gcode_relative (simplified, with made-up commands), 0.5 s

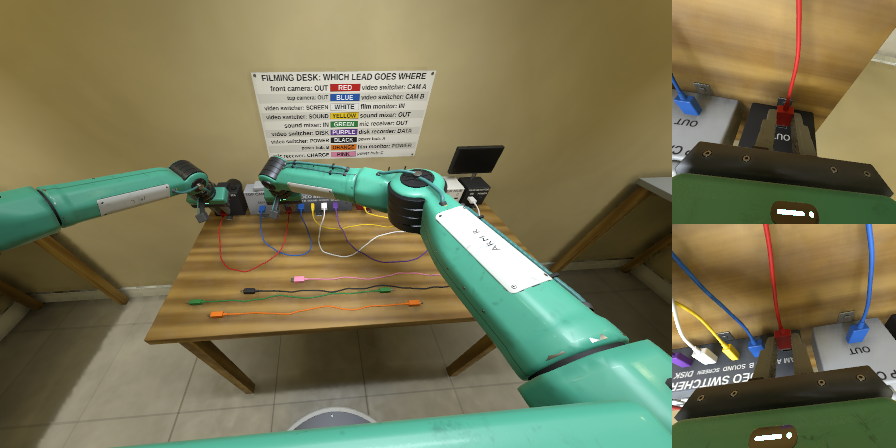R 769 119 57, 42 0 -91, 0 100 -1, 20. L 771 349 56, 42 0 -91, 0 100 -1, 20. Base. Head -4 43. Camera 139 -3 562, 73 -5 -69, -7 -100 0

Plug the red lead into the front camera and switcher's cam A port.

T1 G91 G1 X14.5 Y0.0 Z-2.1 A0.0 B0.0 C0.0 S0.0
T2 G91 G1 X13.6 Y0.2 Z-3.0 A0.0 B0.0 C0.0 S0.0
